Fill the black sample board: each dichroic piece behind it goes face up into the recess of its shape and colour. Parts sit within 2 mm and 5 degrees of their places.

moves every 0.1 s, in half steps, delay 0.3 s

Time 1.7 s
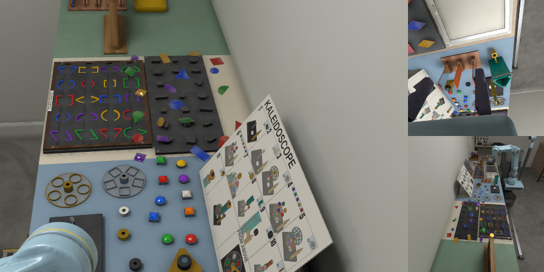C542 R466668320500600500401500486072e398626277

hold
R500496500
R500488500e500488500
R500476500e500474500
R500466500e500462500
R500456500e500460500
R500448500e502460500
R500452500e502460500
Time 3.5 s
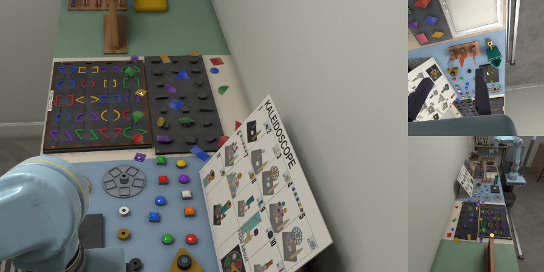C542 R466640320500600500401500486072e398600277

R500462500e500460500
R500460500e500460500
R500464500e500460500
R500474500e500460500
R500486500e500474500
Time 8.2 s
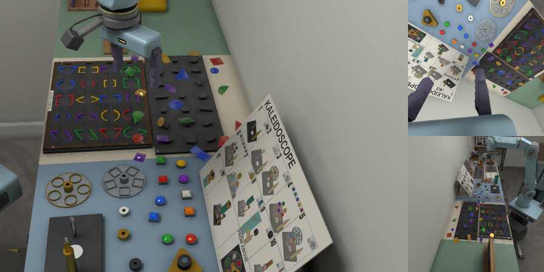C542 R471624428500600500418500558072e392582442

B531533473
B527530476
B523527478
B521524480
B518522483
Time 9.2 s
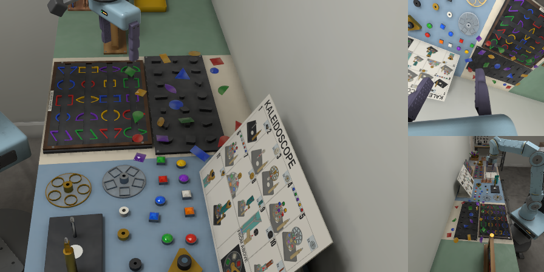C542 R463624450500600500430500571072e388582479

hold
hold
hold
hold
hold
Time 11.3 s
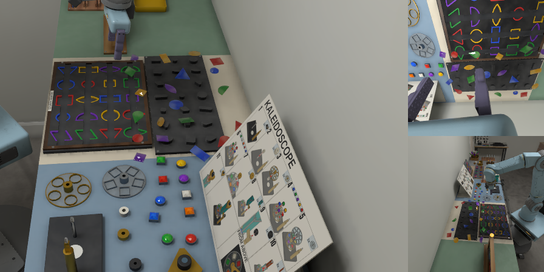C542 R457657503485599498473498596072e387582496

R498508508
hold
hold
hold
hold
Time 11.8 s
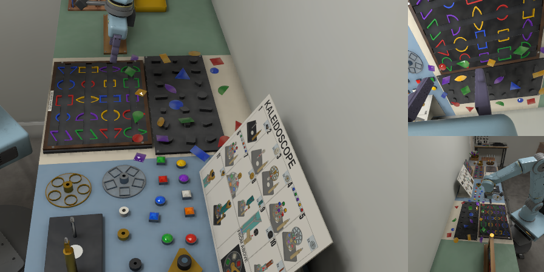C542 R455667516481598498486500599072e392585502

R505502503498504498460
R510510508499510496460
R524536522497520493460
R538564533496532489468
R550598542497540485500
R554620544499542484500
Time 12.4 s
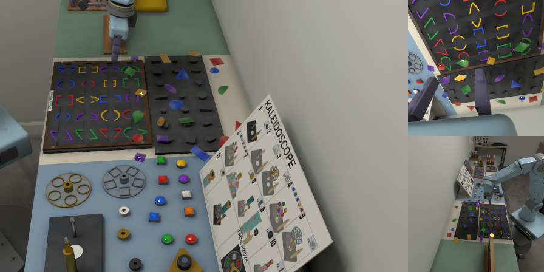C542 R457669517483599498492500600056e392585502

R554630542499542484500
R545620536501538486500
R529588525502528490500
R516548512501516494500
R505518505
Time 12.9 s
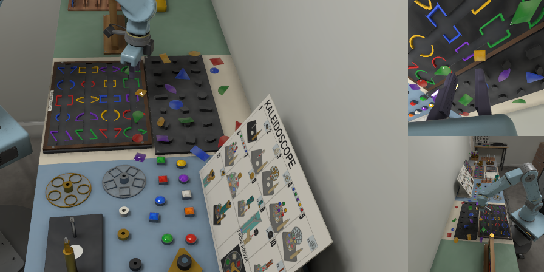C542 R470698528496600500528501596030e407595516

R502506502
hold
hold
R500512500
R502524500500500498500
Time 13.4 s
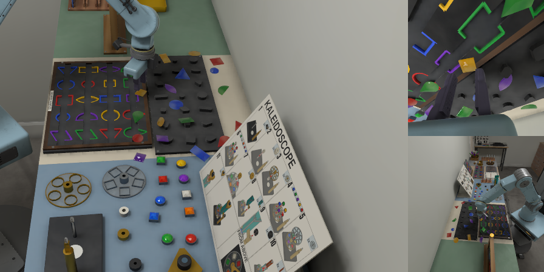C542 R473708531499600501538499593030e414602521

R502528500
R500522500
R500516500
R500510500
hold
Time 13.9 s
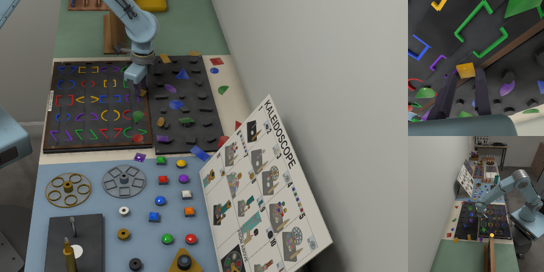C542 R474712531500600501538499593030e416604522

hold
R500500500500500500492
hold
hold
R500500500500500500494
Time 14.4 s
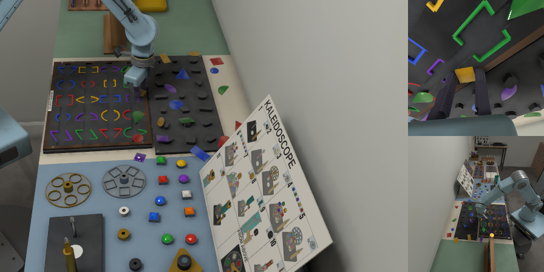C542 R474714531500600501538499593030e417605523

hold
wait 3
R500494500
R500486500
R498480500500498500500
R491480502500494500500
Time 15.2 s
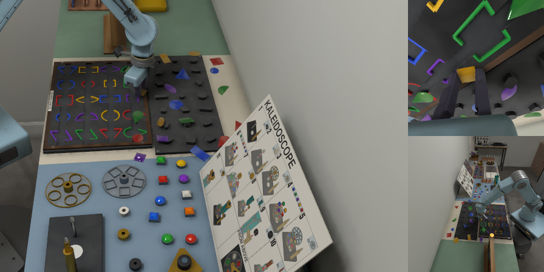C542 R474714531500600501538499593025e417605523

R473484511500484500500
R451490518500470500500
R429498526500460500500
R418506531500456500500
R418510529500456500500
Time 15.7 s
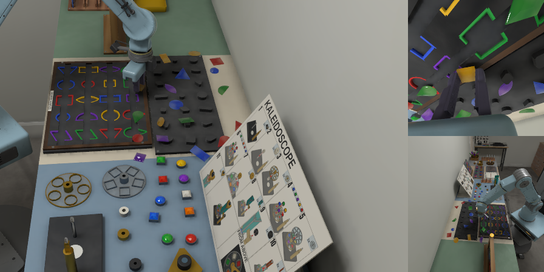C542 R471710532500600501532499595025e413602521

R429510526500460500500
R451510516500472500500
R474508509500484500500
R491504504500492500500
hold
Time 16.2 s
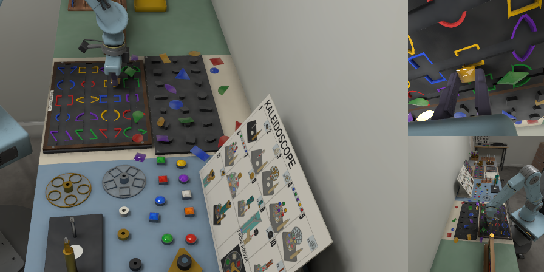C542 R451711539500600501494499600025e404596521

hold
hold
R500506498
R500510498500502502500
R500512500
R500510500
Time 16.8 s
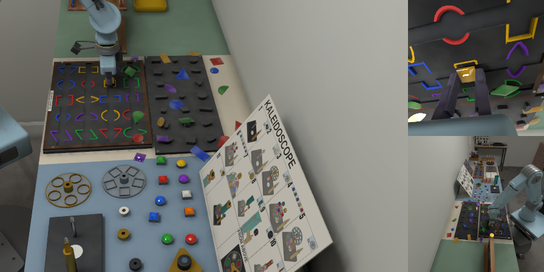C542 R447712540500600501485499599025e403595521

R500508500
R500508502
R500506502
hold
hold
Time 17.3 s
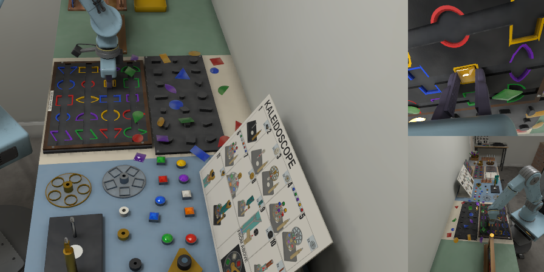C542 R447715540499600501486499599025e405597522

R500500500500500500510
R500500500500500500504
R500494500
R500486500
R500474502
